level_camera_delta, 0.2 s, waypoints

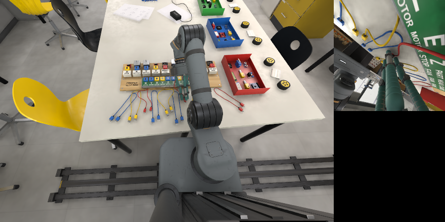R 110 676 434, 16 67 -73, -15 74 65, 25. Base. Head 0 63. Camera 699, 0 89 45, 100 0 0

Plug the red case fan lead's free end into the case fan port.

R500504501500500500475 B500500500
